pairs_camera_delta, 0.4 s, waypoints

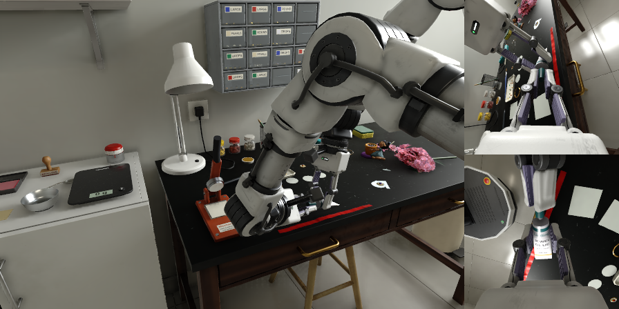R 223 116 723, -17 96 20, -68 -26 68, 28. L 181 120 682, 70 5 71, 22 93 -29, 10. Camera 467, -4 -92 -39

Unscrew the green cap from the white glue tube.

R: position x=-1 y=+0 z=+0 rotation rx=-0.3 ry=+0.1 rz=+0.1 grip=-4 | L: position x=-2 y=+0 z=-2 rotation rx=-5.2 ry=-0.4 rz=-4.8 grip=-3
